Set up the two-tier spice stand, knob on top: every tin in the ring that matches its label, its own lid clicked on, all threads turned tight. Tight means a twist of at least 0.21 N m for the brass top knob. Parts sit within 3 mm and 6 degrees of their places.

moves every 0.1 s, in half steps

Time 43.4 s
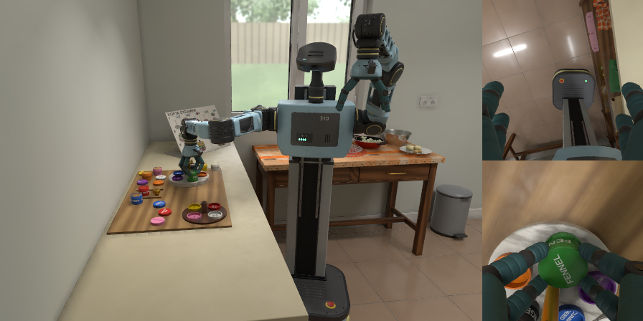C517 R443632633500600500422500437026t520480629i519522630m481524630r481477630e483568569 L591536505500600500401500517112t519566631i519434631m481434631r481566631e629514563

hold
hold
hold
Rt499526487i500458475m500456474r500542474
Rt499510497i500484495m500483495r500517495
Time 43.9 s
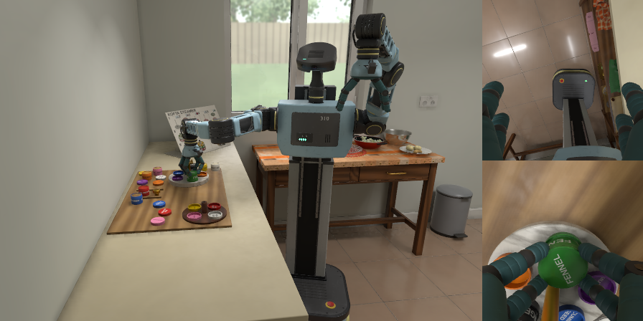C517 R443632633500600500422500437026t521480629i519523630m481524630r481477630e483568569 L591536505500600500401500517112t519566631i519434631m481434631r481566631e629514563

Rt500499500i500501500m500501500r500499500
Rt499497500i500503500m500503500r500497500
Rt499496500i500504500m500505500r500495500
Rt499491501i500508500m500508500r500491500
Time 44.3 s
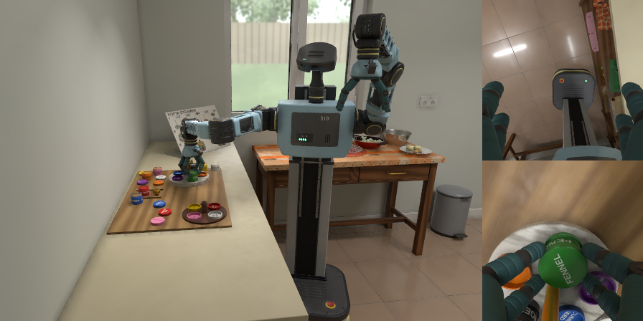C517 R443632633500600500423500437035t520476629i519527630m481528631r481473630e483568569 L591536505500600500401500517112t519566631i519434631m481434631r481566631e629514563

Rt499489502i500509501m500509500r500491501
Rt498490502i500506501m500505501r500494501
Rt499496501m500502500
Rm500499500
R504496501t500501500
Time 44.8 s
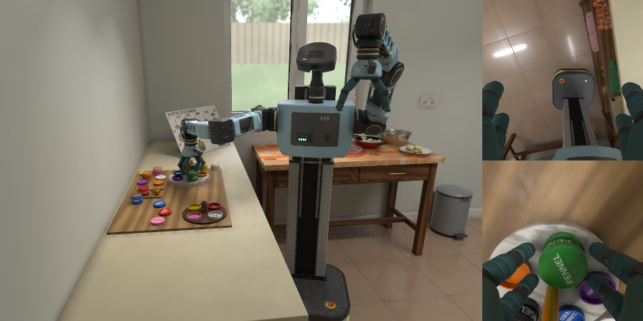C517 R443632633500600500422500437052t519466631i519534631m481534631r481466631e483568569 L591536505500600500401500517112t519566631i519434631m481434631r481566631e629514563

R504480501r500501500
R503458497
R500424479500504500500
R490398464500510500500
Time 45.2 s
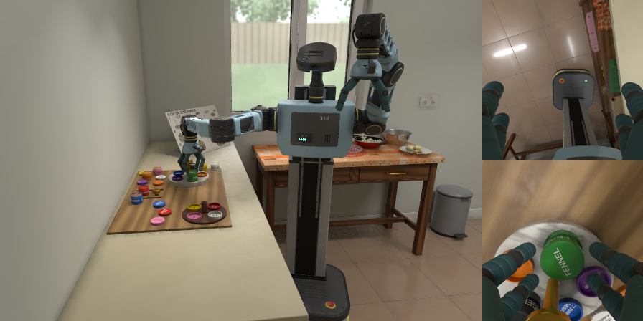C517 R443626632500600500422500437051t519466631i519534631m481534631r481466631e484566568 L591536505500600500401500517112t519566631i519434631m481434631r481566631e629514563

R448398464500518500500
R402414478498526499500
R365446500498532499500
R343472519500534500500
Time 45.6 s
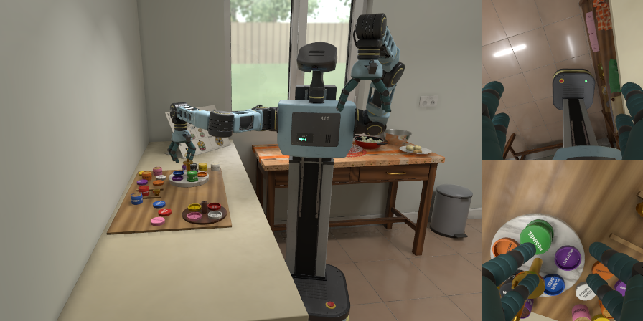C517 R431612628500600500415500447051t519466631i519534631m481534631r481466631e480561571 L591536505500600500401500517112t519566631i519434631m481434631r481566631e629514563

R337490530499536502500
R336500536499536502500
R338516536499536504500
R342536534499534504500
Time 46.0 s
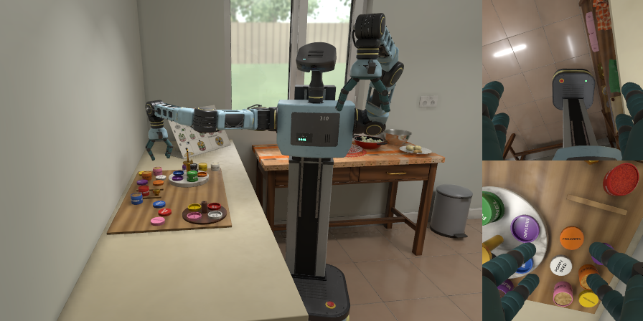C517 R404611633502600501406502465051t519466631i519534631m481534631r481467631e464560588 L591536505500600500401500517112t519566631i519434631m481434631r481566631e629514563

R363568527499528504500
R390592520498524506500
R428588512
R461568505
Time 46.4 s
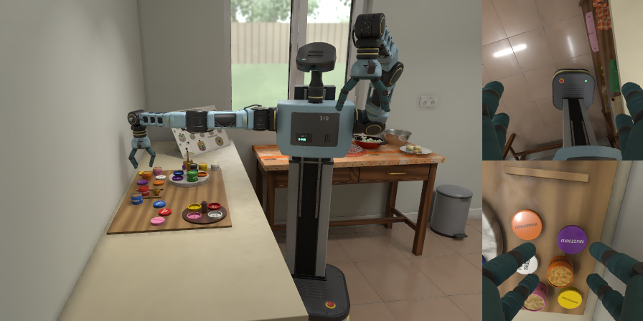C517 R384624637502600501402503479051t519466631i519534631m481534631r481467631e455566609 L590536505500600500401500517112t519566631i519434631m481434631r481566631e629514563

R483540501498504506500
hold
hold
hold
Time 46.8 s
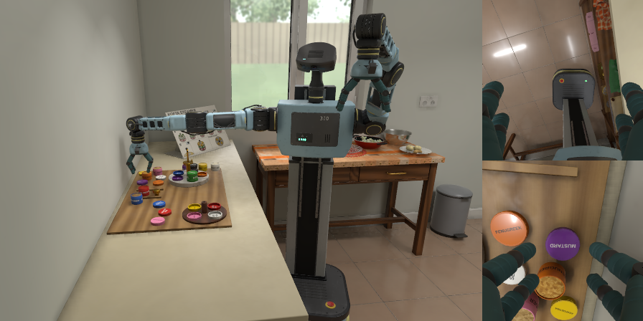C517 R382629636500600500402500480051t519466631i519534631m481534631r481467631e454568613 L591536505500600500401500517112t519566631i519434631m481434631r481566631e629514563

hold
hold
R504512501
R504528501
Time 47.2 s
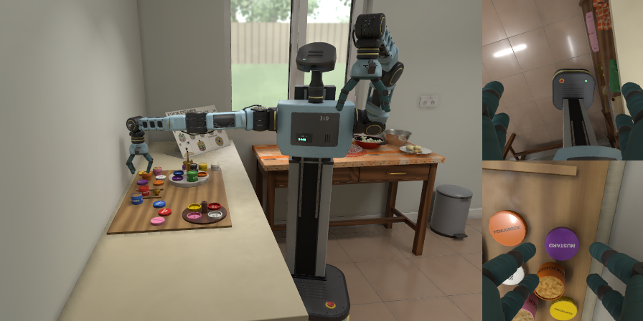C517 R382630637500600500402500480051t519466631i519534631m481534631r481467631e454568613 L591536505500600500401500517112t519566631i519434631m481434631r481566631e629514563

R504550501
R502564501
R501564502
R502552501
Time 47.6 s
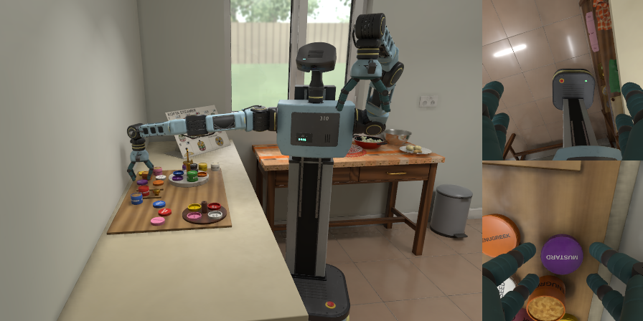C517 R382639636500600500402500480051t519466631i519534631m481534631r481467631e454572615 L591536505500600500401500517112t519566631i519434631m481434631r481566631e629514563

R503532503
hold
hold
hold
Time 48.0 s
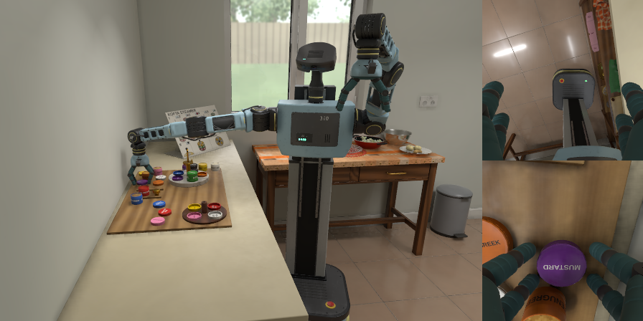C517 R382644637500600500402500480051t519466631i519534631m481534631r481467631e454574616 L591536505500600500401500517112t519566631i519434631m481434631r481566631e629514563

hold
Rt500506500i500494500m500494500r500506500
Rt500512500i500488500m500488500r500512500
Rt500512500i500488500m500488500r500512500
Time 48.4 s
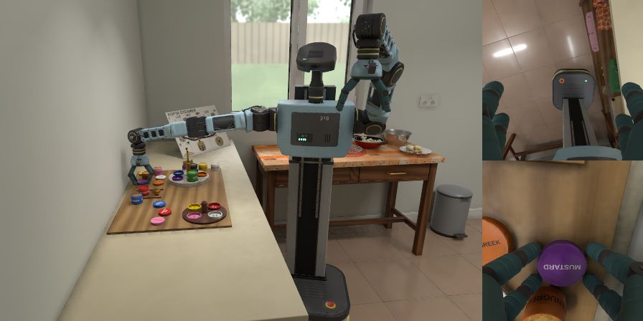C517 R382643637500600500402500480039t519474631i519529631m481527631r481472631e454574616 L591536505500600500401500517112t519566631i519434631m481434631r481566631e629514563

Rt500512500i500488500m500488500r500513500
Rt500507498i500489497m500490497r500510497
Rt500522490i500466484m500466484r500532484
Rt500535480i500449465m500450465r500548466
Rt499538476i500447458m500447457r500551459
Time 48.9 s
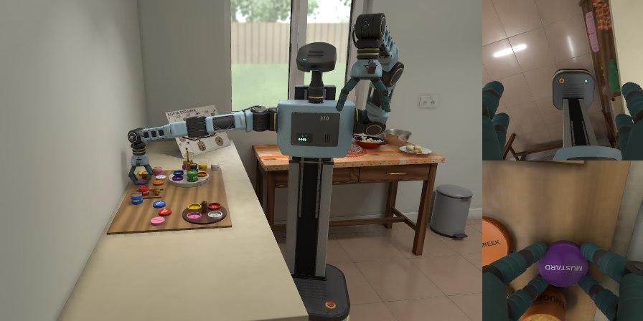C517 R382644637500600500402500480030t520478630i519525631m481524631r481478631e454574616 L591536505500600500401500517112t519566631i519434631m481434631r481566631e629514563

R504496501t499536478i500447458
R504480501i500447459
R504456499m500448458
R510420501t498535479
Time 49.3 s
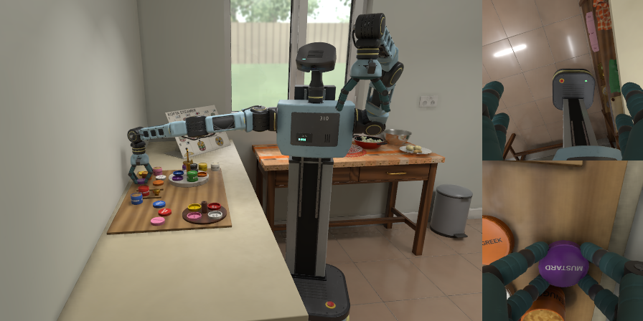C517 R382641637500600500402500480029t520479629i519525631m481523631r481479630e454573615 L591536505500600500401500517112t519566631i519434631m481434631r481566631e629514563

R522394504
R551394513500502500500e517462426
R580410525e528470410
R611440549500504500500e532480411
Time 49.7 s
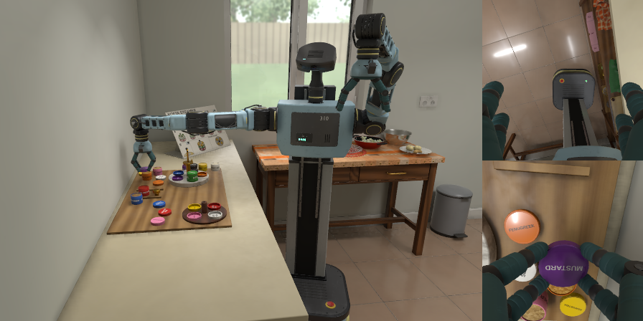C517 R388626638500600500402500481029t520479629i519525631m481523631r481479630e456566604 L591536505500600500401500517112t519566631i519434631m481434631r481566631e629514563

R631468571500504500500e529482429
R639486594501506498500e522488454
R639496611501506498500e509492482
R629498623e495498511
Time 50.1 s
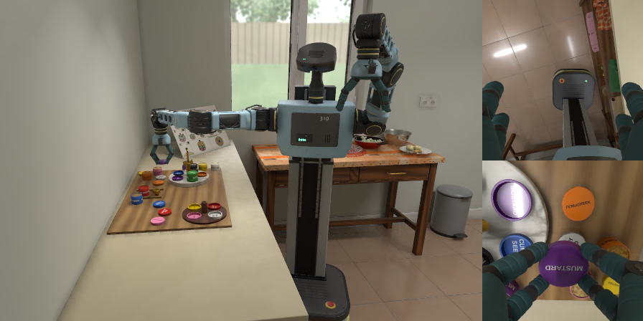C517 R408622651499600500401499484029t520479629i519525631m481523631r481479630e460564595 L591536505500600500401500517112t519566631i519434631m481434631r481566631e628514563

R621500631501504498500e483502537
R605500632501504496500
R589500630501506496500
R558498602t498535480i501447458r501549461
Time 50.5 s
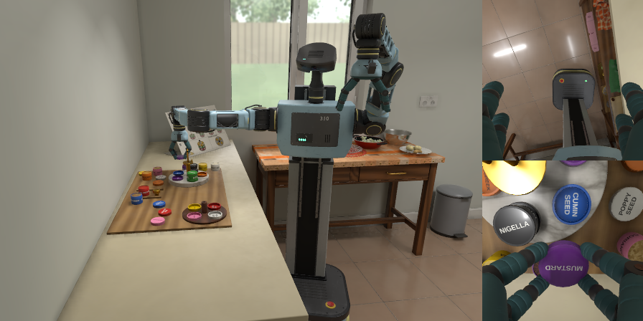C517 R426622672499600499401499486029t520479629i519525631m481523631r481479630e457564603 L591536505500600500401500517112t519566631i519434631m481434631r481566631e628514563

R528498570
R508498538
hold
R502500507
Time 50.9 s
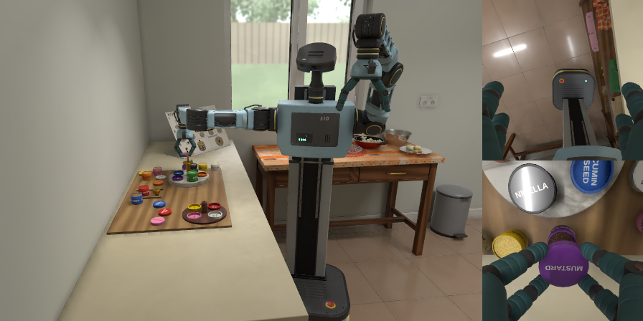C517 R429622680500600500401500487029t520479629i519524631m481523631r481479630e455564609 L591536505500600500401500517112t519566631i519434631m481434631r481566631e628514563

hold
hold
hold
R504510501
R504522501499500502500
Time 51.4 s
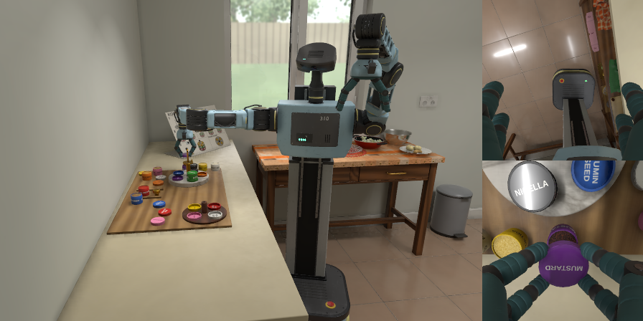C517 R429623681500600500401500487029t520479629i519524631m481523631r481479630e455564609 L591536505500600500401500517112t519566631i519434631m481434631r481566631e628514563

R504540501
R503552503
R503552503
R501544502
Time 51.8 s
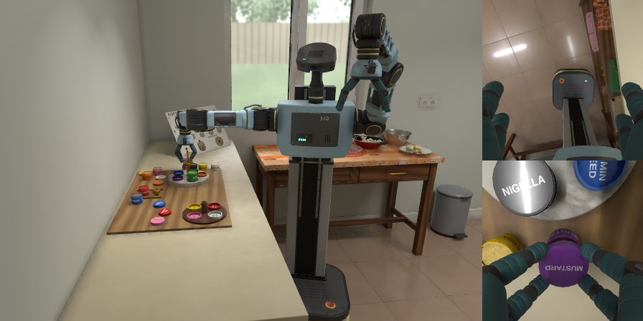C517 R429631681500600500401500487029t520479629i519524631m481523631r481479630e455565610 L591536505500600500401500517112t519566631i519434631m481434631r481566631e628514563

R502532501
R502524501
R502520501
R501518502i501447457m501448457r501549461
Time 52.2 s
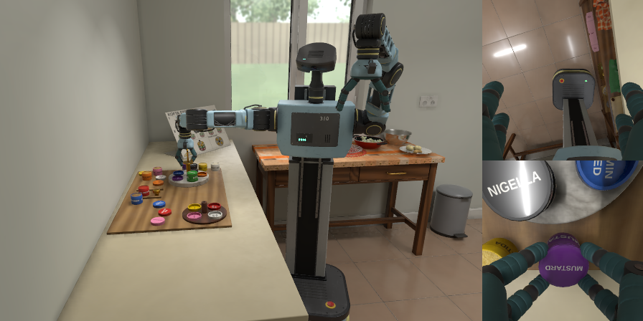C517 R429635681500600500401500487029t520479629i519524631m481523631r481479630e455565611 L591536505500600500401500517112t519566631i519434631m481434631r481566631e628514563

R501520502i501447457m501448457r501549461
R501522502i501447457m501448457r501549461
R501524502i501447457m501448457r501549461
R500526500t498535480i501448457m501448457r501549461
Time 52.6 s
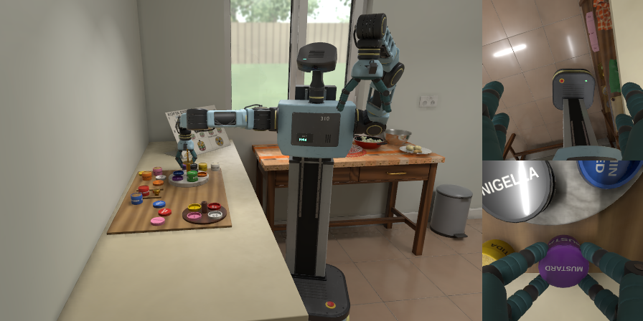C517 R429637681499600500401499487029t520479629i519524631m481523631r481479630e455565611 L591536505500600500401500517112t519566631i519434631m481434631r481566631e628514563

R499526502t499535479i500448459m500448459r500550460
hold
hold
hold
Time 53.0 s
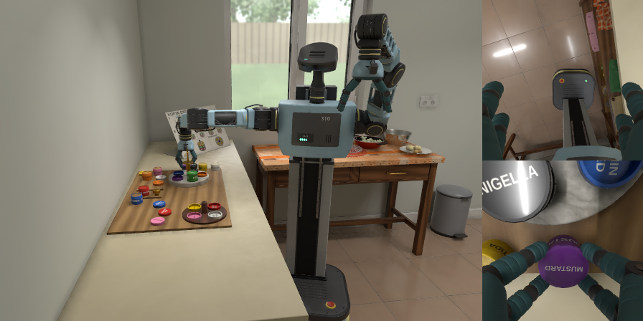C517 R429637681499600501401499487029t521480629i519525631m481523630r481479630e455565612 L592536505500600500401500517112t519566631i519434631m481434631r481566631e628514563

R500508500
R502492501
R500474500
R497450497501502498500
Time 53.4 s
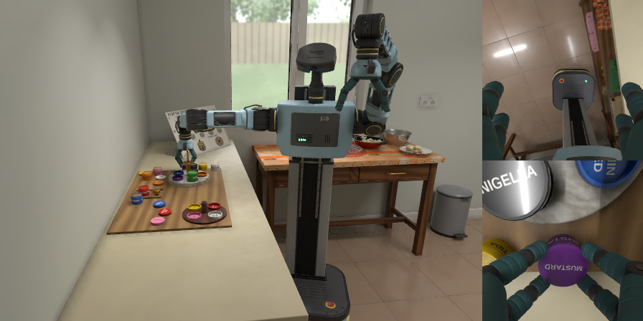C517 R428636681499600500401499487029t521480629i519525631m481522630r481479630e455565611 L590536505500600500401500517112t519566631i519434631m481434631r481566631e628514563

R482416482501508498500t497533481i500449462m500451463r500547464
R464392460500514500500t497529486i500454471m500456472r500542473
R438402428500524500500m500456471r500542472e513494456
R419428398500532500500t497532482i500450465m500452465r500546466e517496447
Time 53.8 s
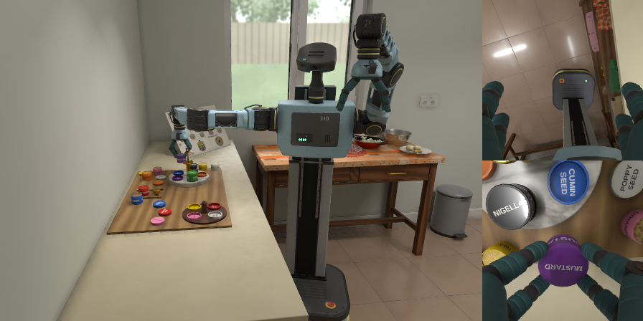C517 R422621674500600501400500496030t521479629i519525631m481522630r481479630e456564607 L591536505500600500401500517112t519566631i519434631m481434631r481566631e628514563

R413460369498538499500t497536478i500447459m500449459r500549460e522500438
R422482351498542499500
R450492340498544501500m500449460
R484496339499542502500r500549461
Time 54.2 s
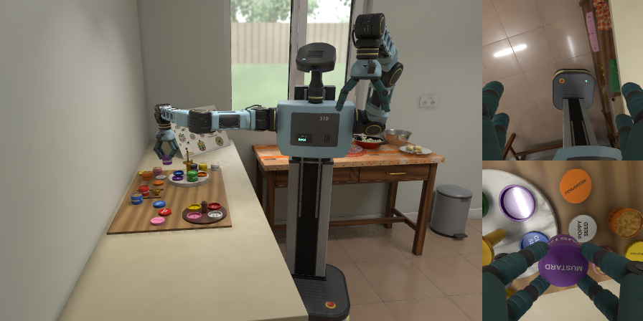C517 R410618650500600500402500519029t521479629i519525631m481522630r481479630e460563595 L590536505500600500401500517112t519566631i519434631m481434631r481566631e628514563

R539498374499540502500
R585498416498538501500
R594500463498530499500
R579500492498522499500
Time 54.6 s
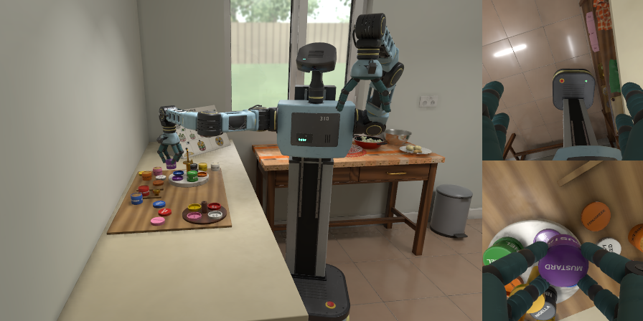C517 R420617636499600500408499538029t521479629i519525631m481522630r481479630e470563580 L591536505500600500401500517112t519566631i519434631m481434631r481566631e629514563

R550500506
hold
hold
Rt498532483i500451467m500453467r500545468
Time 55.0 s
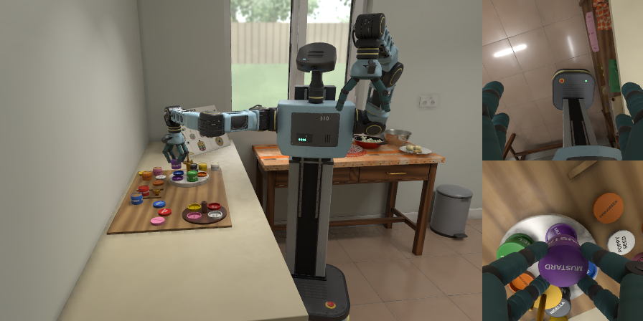C517 R424618637499600500409500542030t521479629i519525631m481522630r481479630e473563577 L591536505500600500401500517112t519566631i519434631m481434631r481566631e628514563

Rt498527487i500457475m500459475r500539476
Rt498526488i500458477m500460477r500538478
R504502501
R504512501
R506528502
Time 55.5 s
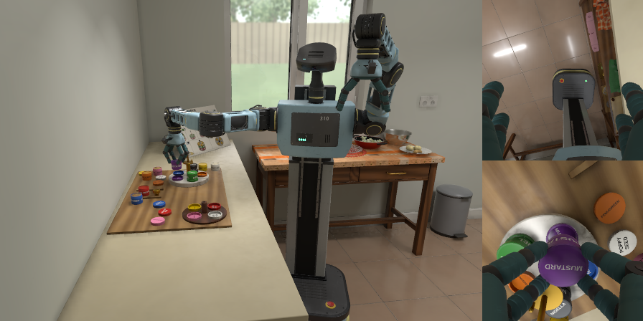C517 R425619636500600500409500542030t521479629i519525631m481523630r481479630e473563577 L591536505500600500401500517112t519566631i519434631m481434631r481566631e628514563

R505542504
R505548504500502500500
R503544503t498530485i500453471m500456471r500543472
R504534501t498533482i500450465m500452466r500546467
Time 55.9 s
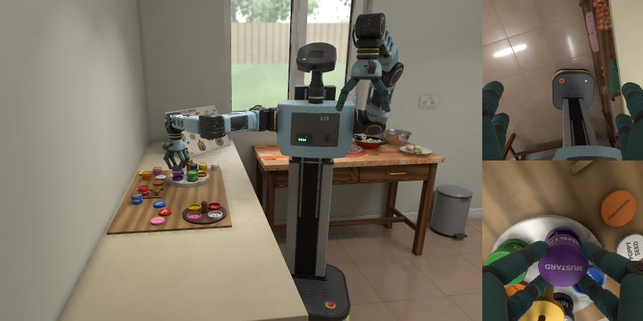C517 R425626637500600500409500542030t521479629i519525631m481523630r481479630e473565577 L591536505500600500401500517112t519566631i519434631m481434631r481566631e628514563

R504524501500500500500t497536479i500447459m500449460r500549461e498516499
R501518502t497534480i500449462m500451463r500548464
R501516502t497529485i500454471m500456472r500542473
R502516501t498526488i500458476m500460477r500538478
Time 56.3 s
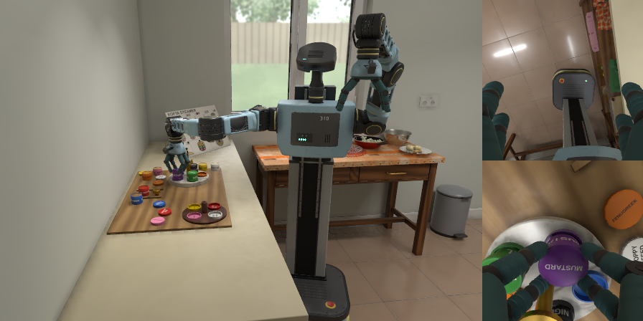C517 R425630637500600500409500542030t521479629i519525631m481523630r481479630e472567578 L591536505500600500401500517112t519566631i519434631m481434631r481566631e629514563

R502512501
R502508501
hold
hold
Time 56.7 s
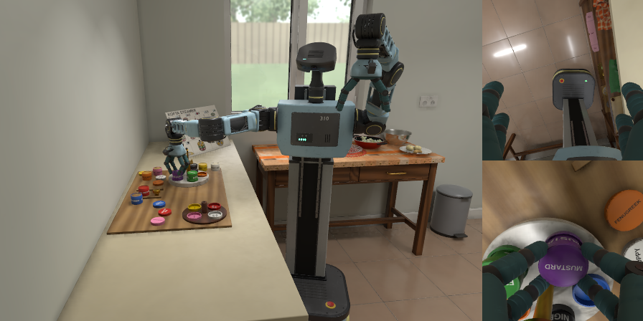C517 R425631637500600500409500542030t521479629i519525631m481523630r481479630e472568578 L591536505500600500401500517112t519566631i519434631m481434631r481566631e629514563

hold
R503500503t498520492i500466485m500468485r500531485
Rt499507498i500488497m500488497r500511497
Rt500499500i500501500m500501500r500499500
Rt500497500i500503500m500503500r500497500
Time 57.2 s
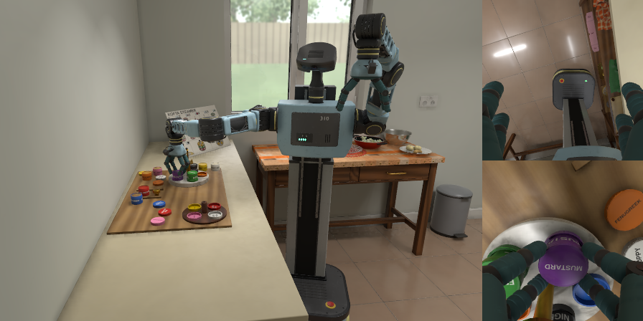C517 R425631637500600500409500542034t521477630i519527631m481525631r481476631e472568578 L591536505500600500401500517112t519566631i519434631m481434631r481566631e629514563

Rt500496500i500505500m500504500r500496500
Rt499490501i500508500m500509500r500491500
Rt499489501i500508500m500510500r500489500
R502498501t498492501i500504500m500506500r500493500
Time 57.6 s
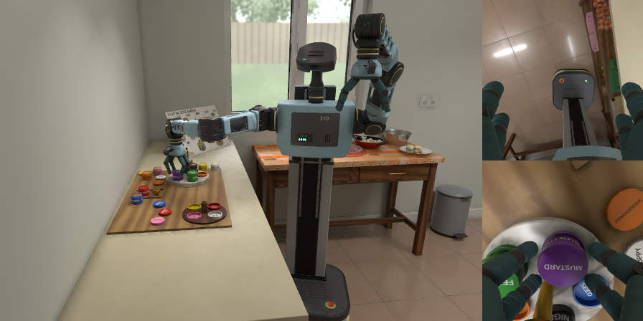C517 R425632637500600500409500542051t520467631i519534631m481533631r481468631e472568578 L591536505500600500401500517112t519566631i519434631m481434631r481566631e629514563

Rt498498500i500501500
Ri500499500
R502496501
R502478501
R501462496500494500500
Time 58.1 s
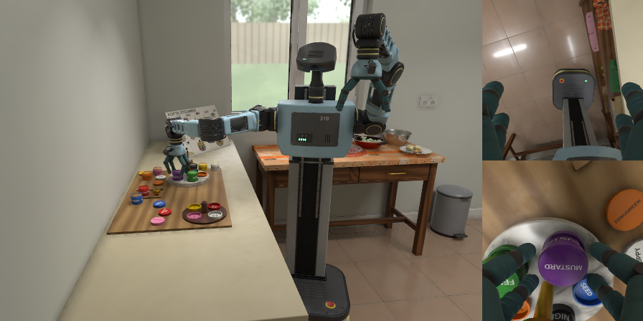C517 R425631637500600500409500542051t518466631i519534631m481534631r481466631e472567577 L591536505500600500401500517112t519566631i519434631m481434631r481566631e629514563

R498456472500478500500
R495462444500458500500
R489476401500428500500
R484488366500402500500
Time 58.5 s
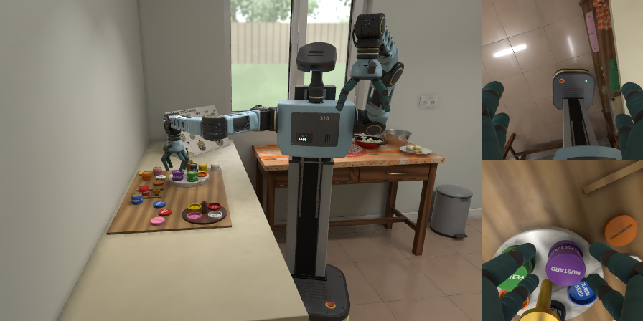C517 R424625629500600500403500523051t518466631i519534631m481534631r481466631e477565574 L591536505500600500401500517112t519566631i519434631m481434631r481566631e629514563

R481494341500384500500
R480498330498374499500
R480498324498370499500
R480498324498372499500
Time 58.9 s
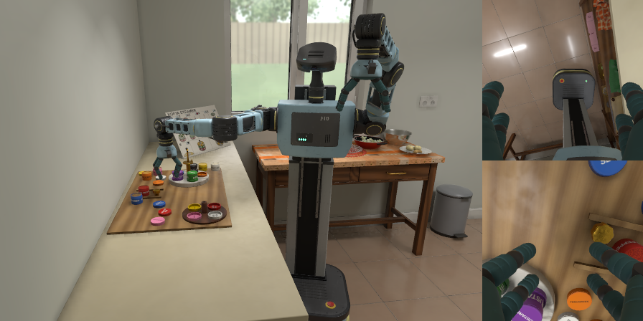C517 R420624602500600501410500457051t518466631i519534631m481534631r481466631e487565566 L591536505500600500401500517112t519566631i519434631m481434631r481566631e629514563

R483502337498380499500
R485508356498394499500
R491520395498422501500
R494530434498450501500
